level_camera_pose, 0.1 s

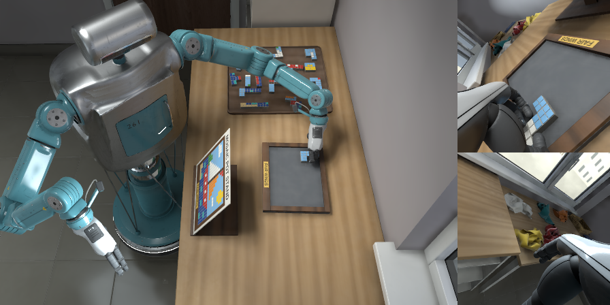R -332 1069 428, 0 100 0, 65 0 -76, 96, tips 15 -12 123, 21 106 124, 4 106 125. L 286 1285 893, 1 100 0, 5 0 100, 17, tips 17 -24 106, 17 -69 107, 6 -44 74. Base. Camera 1299, -1 82 58, 100 2 0
R417767357500600500565500424096t500500500i500500500m500500500 L571821473501600500505500600017t500500500i500500500m500500500 B500500500

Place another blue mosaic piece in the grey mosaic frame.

L571818474500600499505501600018t500501500
